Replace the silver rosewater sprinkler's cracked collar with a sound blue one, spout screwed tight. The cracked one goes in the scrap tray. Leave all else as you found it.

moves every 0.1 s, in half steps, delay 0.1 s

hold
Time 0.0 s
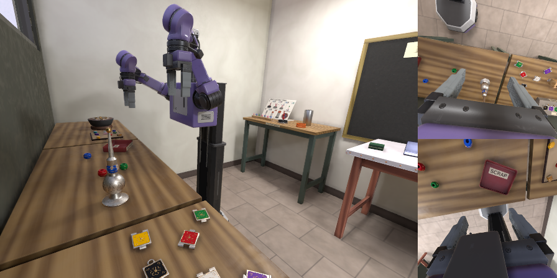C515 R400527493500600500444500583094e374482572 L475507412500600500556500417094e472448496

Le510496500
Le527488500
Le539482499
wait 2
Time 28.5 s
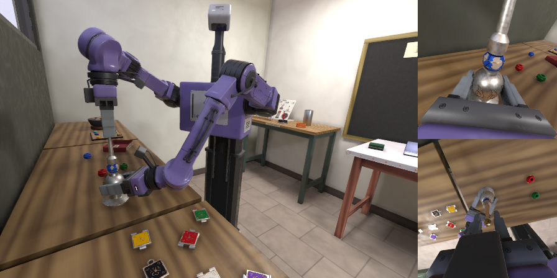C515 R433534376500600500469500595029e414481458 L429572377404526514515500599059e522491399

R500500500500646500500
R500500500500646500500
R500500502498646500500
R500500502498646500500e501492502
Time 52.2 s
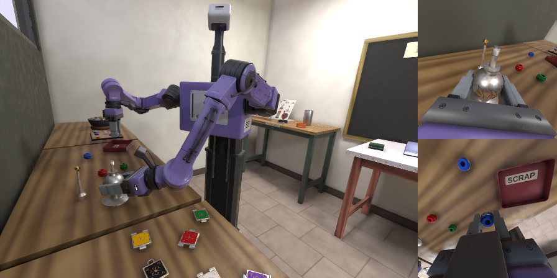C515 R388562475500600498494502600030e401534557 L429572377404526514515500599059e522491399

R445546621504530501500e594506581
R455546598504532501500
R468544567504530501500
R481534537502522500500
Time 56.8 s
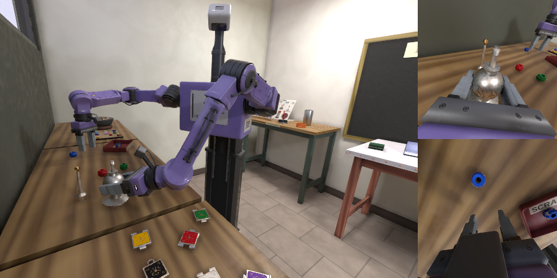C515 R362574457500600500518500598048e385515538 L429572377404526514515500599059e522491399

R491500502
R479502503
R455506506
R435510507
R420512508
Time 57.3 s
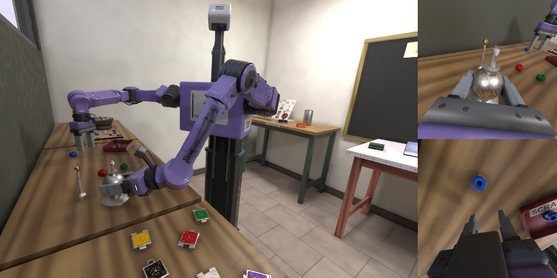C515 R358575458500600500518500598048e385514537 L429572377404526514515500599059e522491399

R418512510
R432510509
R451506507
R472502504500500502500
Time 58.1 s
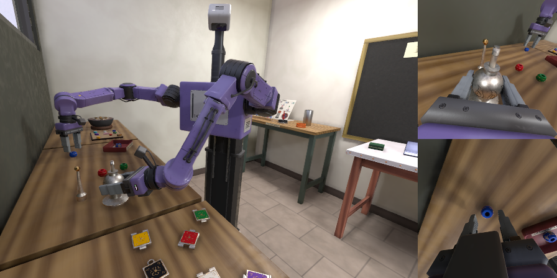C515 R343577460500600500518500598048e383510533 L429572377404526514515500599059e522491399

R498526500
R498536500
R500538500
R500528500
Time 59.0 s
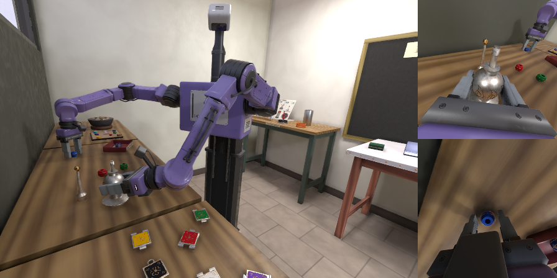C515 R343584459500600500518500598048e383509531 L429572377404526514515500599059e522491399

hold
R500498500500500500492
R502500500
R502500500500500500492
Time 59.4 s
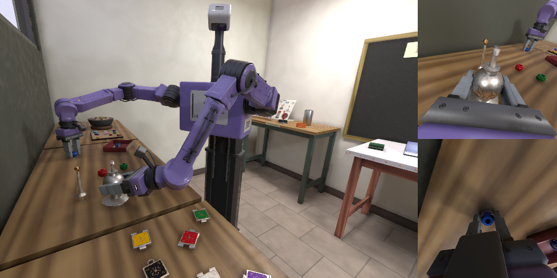C515 R343584459500600500518500598032e383509531 L429572377404526514515500599059e522491399

hold
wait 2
R500492500500498500492
R500480500500496500500
R513462489500488500500
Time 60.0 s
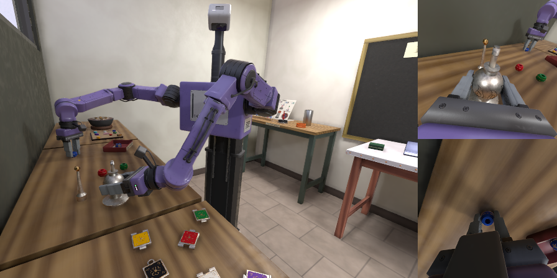C515 R343583459500600500517500598029e383509531 L429572377404526514515500599059e522491399

R536444469500476500500
R562434445500468500500
R583434427500468500500
R595440415500470500500
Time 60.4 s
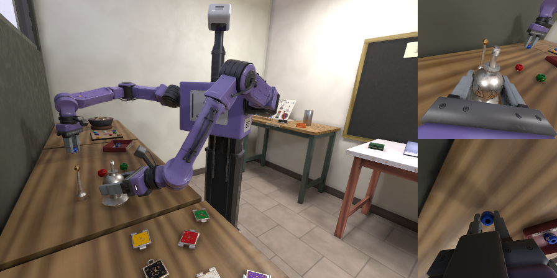C515 R349575454500600500505500600029e382506529 L429572377404526514515500599059e522491399

R601448408500476500500
R604454407500478500500
R606458405500480500500
R606458405500482498500
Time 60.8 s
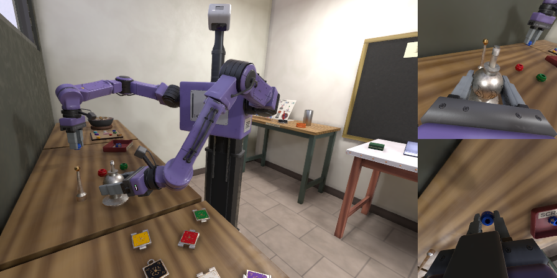C515 R365566439499600500491500600029e382498519 L429572377404526514515500599059e522491399

R608460404499480498500
R606460403499480498500
R606462403498476500500
R606462403498476500500
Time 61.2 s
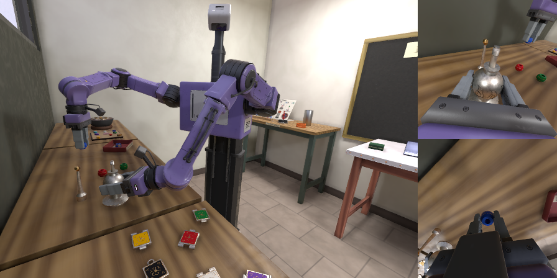C515 R382560424500600500479499598029e384490504 L429572377404526514515500599059e522491399

R606462403498474500500
R606462403498476500500
R606462403498478500500
R606464403498482500500
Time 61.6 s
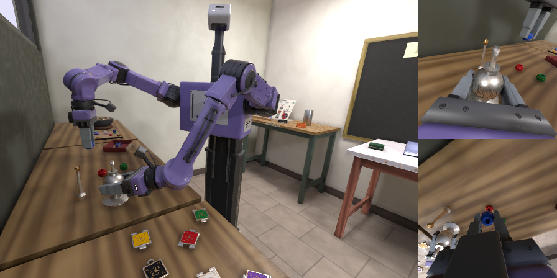C515 R399554408499600500466500594029e390484488 L429572377404526514515500599059e522491399

R607466402498482500500
R607470402500480498500
R609472402500478500500
R606482403498474500500
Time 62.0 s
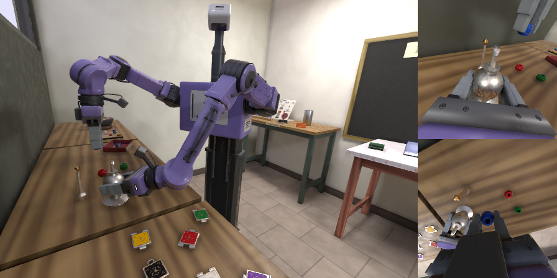C515 R416549392500600501456499590029e400482471 L429572377405526514515500599059e522491399

R601492408498468500500
R581506426498466500500
R552520451498470500500
R525522473498480500500
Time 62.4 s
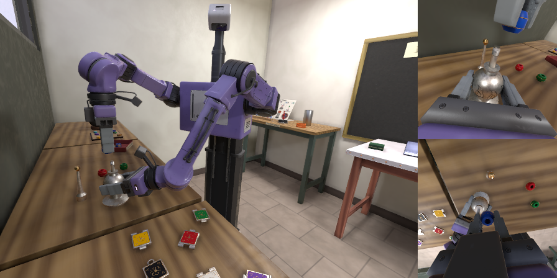C515 R432548378500600501441499581029e411484458 L429572377404526514515500599059e522491399

R509518490498488500500
R500506498
hold
hold
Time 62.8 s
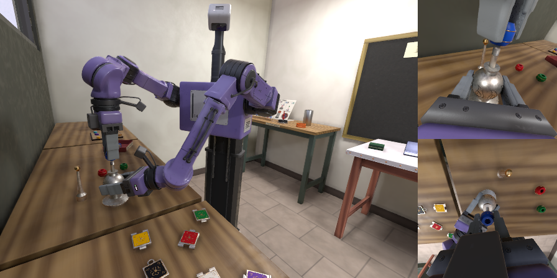C515 R433551376500600500436500576029e412485457 L429572377405526514515500599059e522491399

hold
R498506500
R498512500
R498520500
R500524500
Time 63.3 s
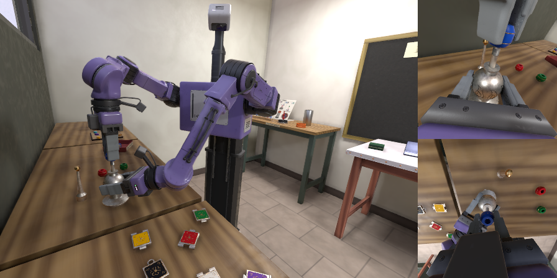C515 R433552376500600500435500576029e412486457 L429572377404526514515500599059e522491399

R500530500
R500534500
R500534500
R500530500
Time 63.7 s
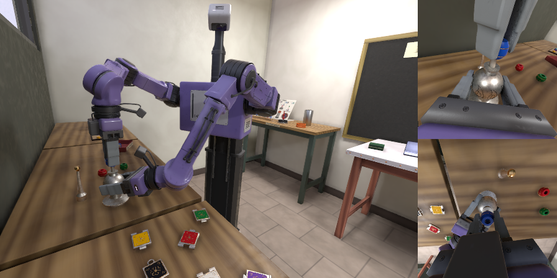C515 R433557376500600500436500576029e411489456 L429572377404526514515500599059e522491399

R500520500
hold
hold
hold
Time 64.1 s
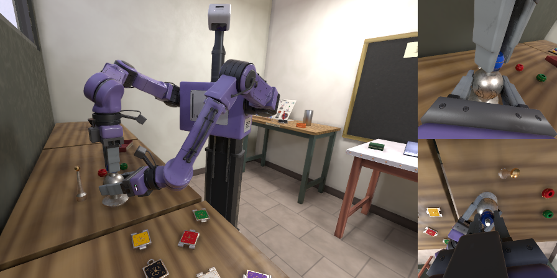C515 R433560376500600500435500576029e411490456 L429572377404526514515500599059e522491399

R500502500500500500515
hold
hold
hold
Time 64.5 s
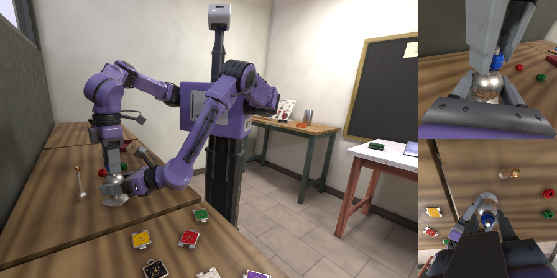C515 R433560376500600500435500576044e411490455 L429572377404526514515500599059e522491399

R502492500
R501480502
R494460501
R479440501
R449438499
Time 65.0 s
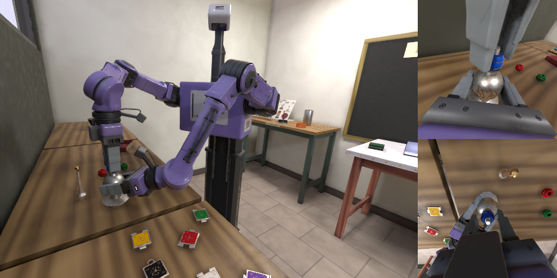C515 R433557376500600500435500576044e411488456 L429572377404526514515500599059e522491399

R412456498
R387482499
R379504499
R400516497
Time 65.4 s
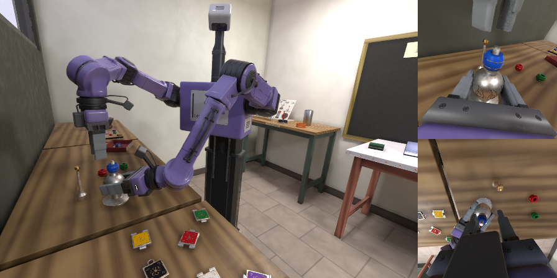C515 R419550376500600500435500576044e408487459 L429572377404526514515500599059e522491399

R433524499
R465524500
hold
hold
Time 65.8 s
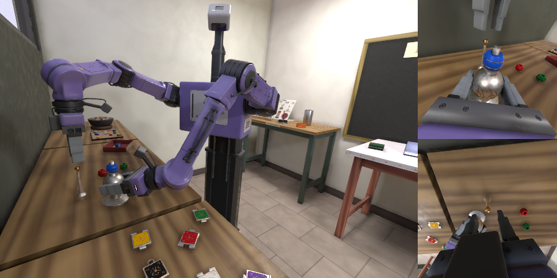C515 R408553375500600500435500576044e407490459 L429572377404526514515500599059e522491399

hold
hold
R502510500
R502524500
R502540500
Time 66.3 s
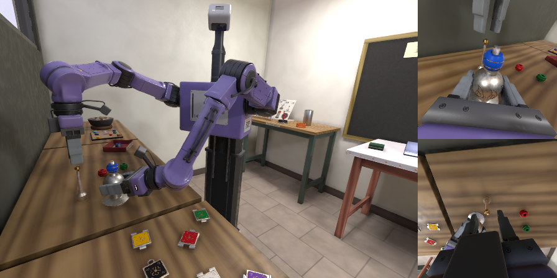C515 R408555375500600500435500576044e407491459 L429572377404526514515500599059e522491399

R502550500
R502550500
R502544500
R502528500
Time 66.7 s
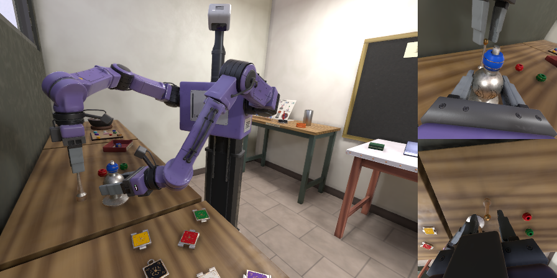C515 R408562375500600500435500576044e406494458 L429572377405526514515500599059e522491399

hold
hold
hold
hold
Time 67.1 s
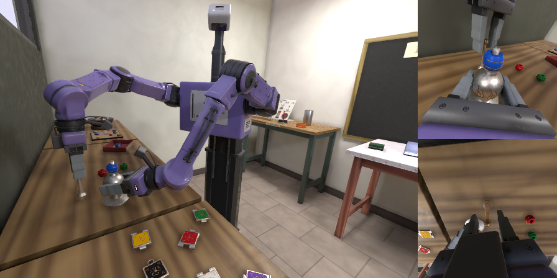C515 R408565375500600500435500576044e406495458 L429572377404526514515500599059e522491399

R500498500500500500460
R500498500500500500460
R500498500500500500464
hold
R500492500
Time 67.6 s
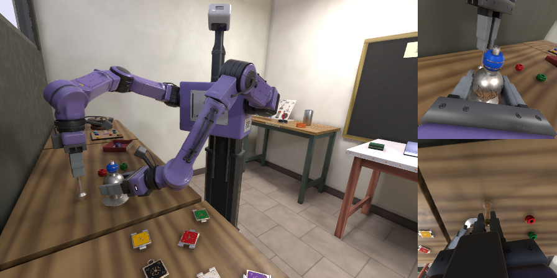C515 R408565375500600500435500576015e406495458 L429572377404526514515500599059e522491399

R500480500
R502452500500496500500
R506422501500488500500
R518392502500480500500
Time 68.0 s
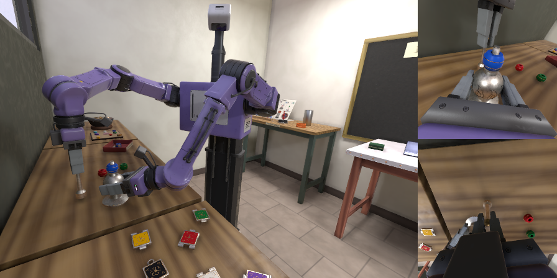C515 R408559375500600500434500575015e406492458 L429572377404526514515500599059e522491399

R534376504500472500500
R557376503500466500500
R583388505500462500500
R601408505500464500500
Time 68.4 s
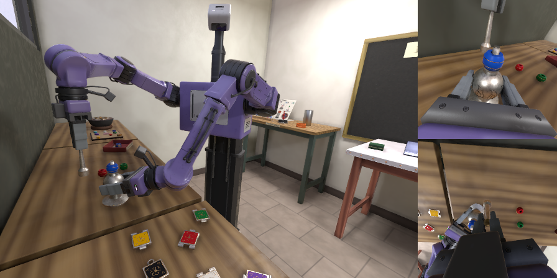C515 R416540376500600500422500563015e410483459 L429572377405526514515500599059e522491399

R610426505500466500500
R596452504500472500500
R567482503500478500500
R536504502500484500500
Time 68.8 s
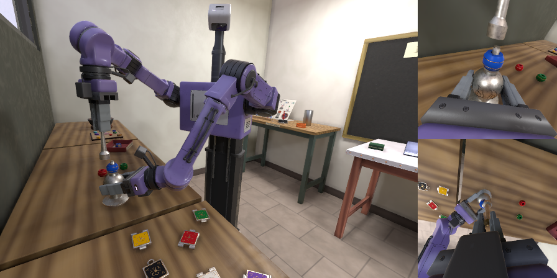C515 R432530376500600500412500548015e416478459 L429572377404526514515500599059e522491399

R514510501
hold
hold
hold
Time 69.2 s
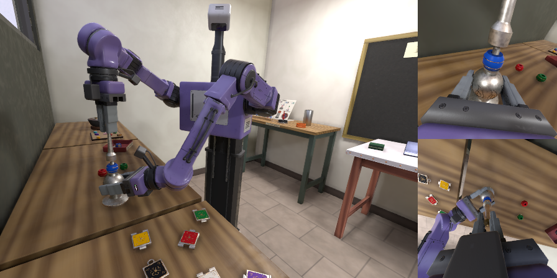C515 R433532376500600500410500545015e416478458 L429572377405526514515500599059e522491399

R501504502
R501510502
R501514502
R500514500
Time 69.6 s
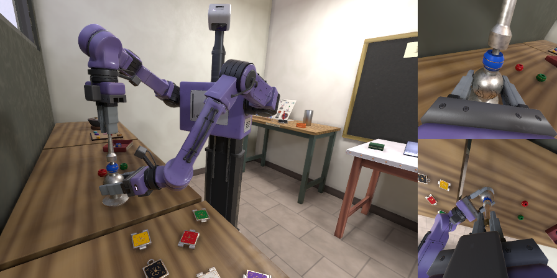C515 R433533376500600500410500545015e415479458 L429572377404526514515500599059e522491399

R500510500500506500500
R500506500500514500500
R500504500500532500500
R500504500500552500500
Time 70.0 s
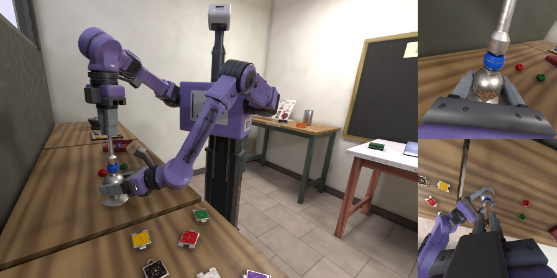C515 R433534376500600500414500550015e415479458 L429572377405526514515500599059e522491399

R500504500500586500500
R500504500500614500500
R500504500500634500500
R500504500500644500500
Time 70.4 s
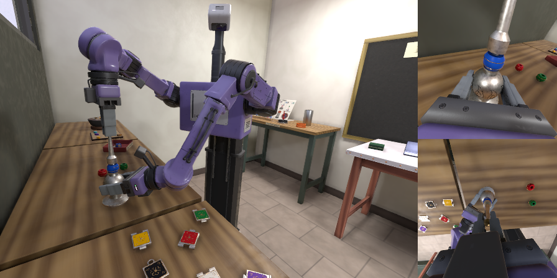C515 R433534376500600500452500588015e415479458 L429572377405526514515500599059e522491399

R500504500500646500500
R500504502500648500500
R500504502500648500500
R500504502500648500500
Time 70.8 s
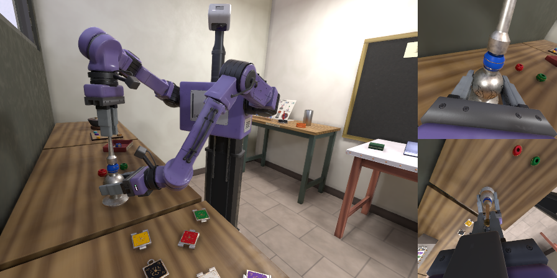C515 R433534376500600500531500595015e415479458 L429572377405526514515500599059e522491399

R500504502500646500500
R500504500500646500500
R500504500500646500500e504496501
R500504500500648500500
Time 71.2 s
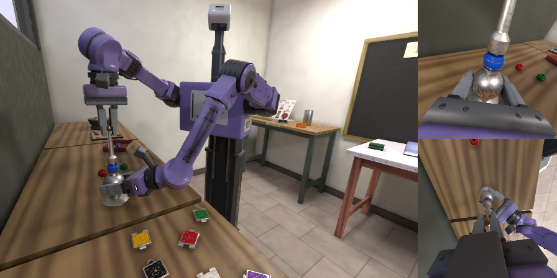C515 R433534376500600500591500542015e415479458 L429572377405526514515500599059e522491399

R501504502500648500500
R501504502500648500500
R501504502500648500500
R501504502500646500500
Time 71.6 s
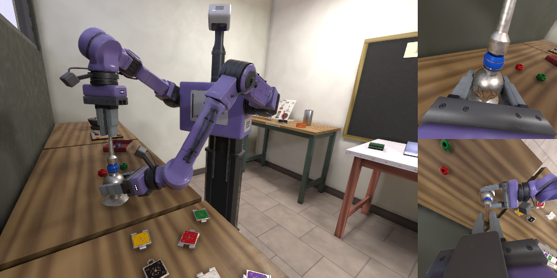C515 R433534376500600500593500462015e415478458 L429572377404526514515501599059e522491399

R502504500500646500500
R502504500500646500500
R502504500500648500500
R502504500500648500500
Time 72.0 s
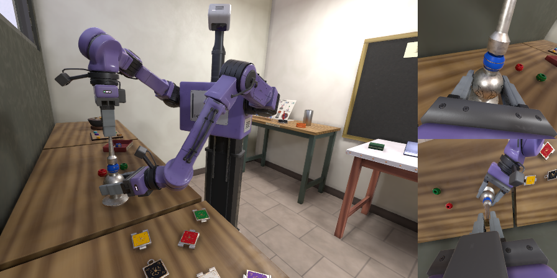C515 R433534376500600500536500407015e416478458 L429572377404526514515500599059e522491399

R500504500500648500500
R500504500500646500500e505494503
R500504500500646500500
R502504500500648500500
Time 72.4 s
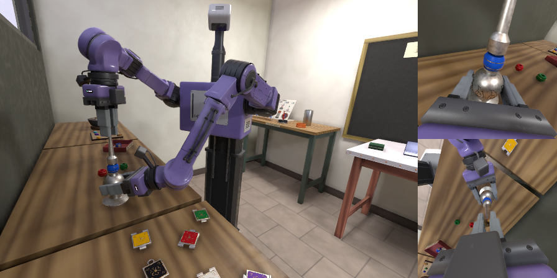C515 R433534376500600500457500410015e416478458 L429572377405526514515500599059e522491399

R502504500500648500500
R502504500500648500500
R500504502500646500500
R500504502500640500500
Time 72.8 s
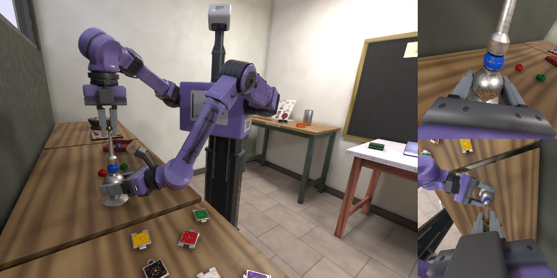C515 R433534376500600500405500470015e417477458 L429572377404526514515500599059e522491399

R500504500500602500500
R500504500500558500500
hold
hold
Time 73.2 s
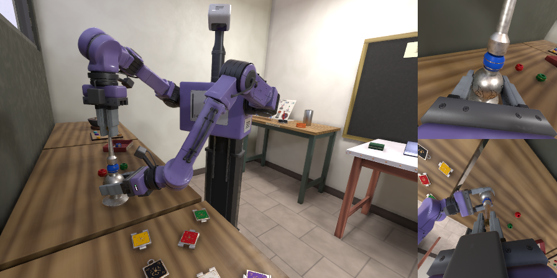C515 R433534376500600500401500514015e417477458 L429572377405526514515500599059e522491399

hold
hold
R500504500500494500513
R500504500500486500500
R500504500500468500500
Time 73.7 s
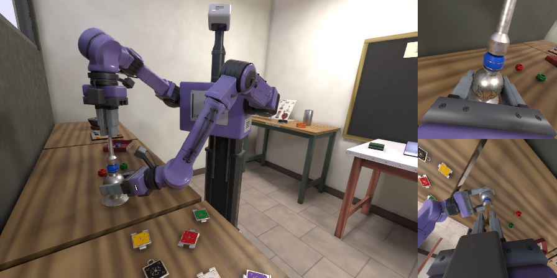C515 R433535376500600500401500513027e417477458 L429572377405526514515500599059e522491399

R500500502500448500500
R501498502500416500500
R501498502500386500500
R502498500500366500500
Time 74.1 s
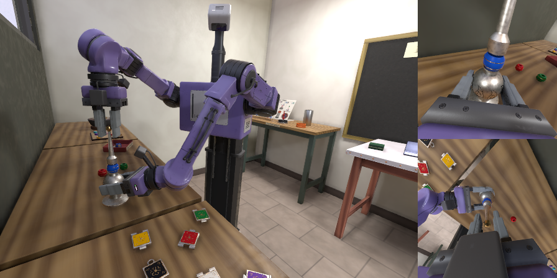C515 R433535376500600500402500481028e416477458 L429572377404526514515500599059e522491399

R500500500500358500500
R500498500500354500500
R500498500500354500500
R502498500500354500500
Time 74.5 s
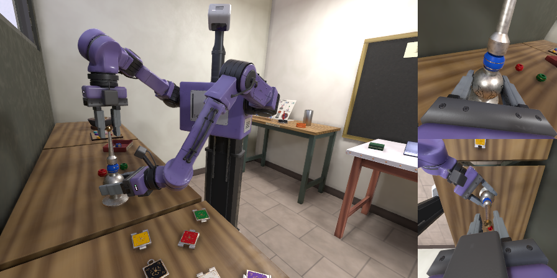C515 R433535376500600500444500417028e416478458 L429572377405526514515500599059e522491399

R501498502500354500500
R500498502500354500500
R500500502500354500500
R500500500500354500500
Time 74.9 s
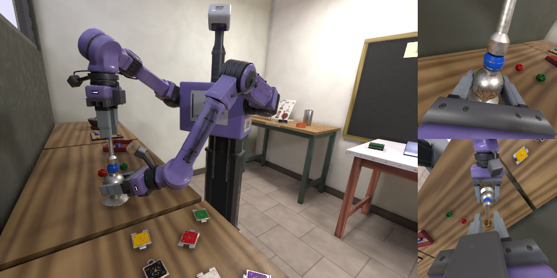C515 R433535376500600500523500403028e416479458 L429572377405526514515500599059e522491399

R502500500500354500500
R502498500500354500500
R502498500500354500500
R500498500500354500500
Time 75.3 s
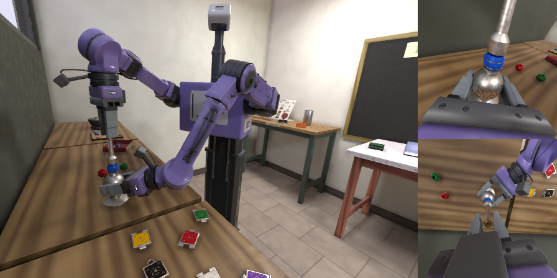C515 R433535376500600500587500450028e416479458 L429572377405526514515500599059e522491399

R500498500500354500500
R500500502500354500500
R500500502500354500500
R500500502500354500500
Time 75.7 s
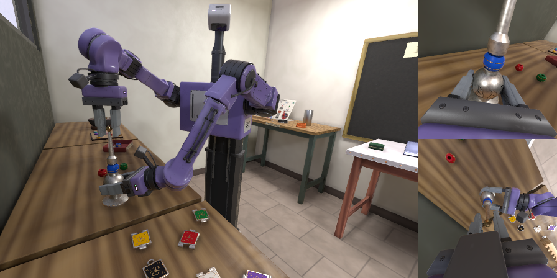C515 R433535376500600500596500529028e415479458 L429572377405526514515500599059e522491399

R500498500500354500500
R502498500500354500500
R502498500500354500500
R502498500500354500500
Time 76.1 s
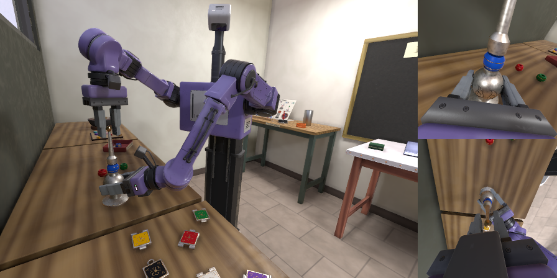C515 R433535376500600500544500590028e415479458 L429572377405526514515500599059e522491399

R500498502500354500500
R500498502502354500500
R500500502502354500500
R502500500502354500500
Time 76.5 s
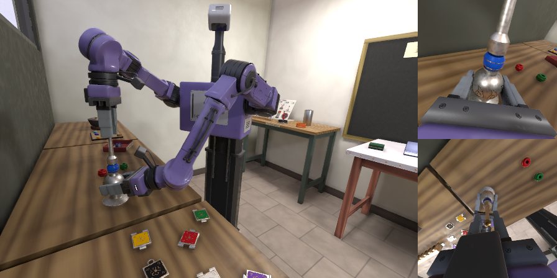C515 R433534376500600500464500593028e415480458 L429572377405526514515500599059e522491399

R502500500500360500500
R502498500500398500500
hold
hold
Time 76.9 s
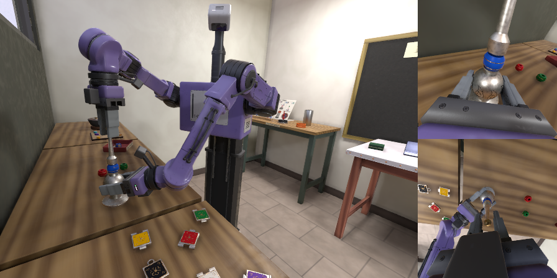C515 R433535376500600500412500548028e415480458 L429572377405526514515500599059e522491399

hold
hold
R500500500500500500500
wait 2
R500500502500506500472
